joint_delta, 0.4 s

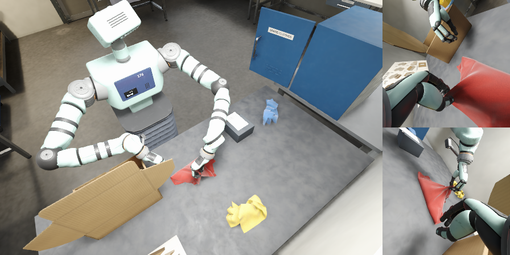R joints 68 59 -82 127 48 -64 86, 420 -89 83, 8 5 -100, 83 55 9, 12, tips 13 27 105, 18 52 106, 3 51 105. L joints 70 37 -66 74 112 -59 -38, 559 45 80, 21 0 -98, 1 100 0, 0, tips 13 -36 103, 17 -48 104, 4 -49 104. Torso joints 295. Base. Camera 884 -138 925, -54 28 -79, 54 84 -7

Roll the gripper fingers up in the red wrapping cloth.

R500500500500500500500501t500500500i500500500m500500500 L499493509477499502474499t501497499i500503499m500500500 B500500500
